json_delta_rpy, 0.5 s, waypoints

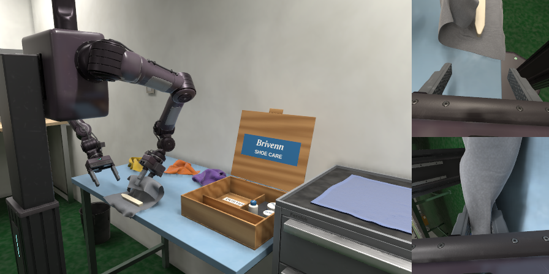R 285 -30 67, -69 0 -72, 72 -1 -69, 26. L 238 164 49, 0 -74 -67, -100 0 0, 90. Base. Camera -363 -1035 523, 71 68 -21, 69 -72 0

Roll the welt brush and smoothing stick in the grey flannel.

{"right": {"position": {"x": -33.9, "y": -0.2, "z": 2.7}, "rotation": {"roll": -0.1, "pitch": -8.4, "yaw": 0.1}, "grip": 0.15}, "left": {"position": {"x": 0.0, "y": 0.3, "z": -0.1}}, "base": {"forward": -0.1, "left": 0.0, "turn_left": 0.0}}
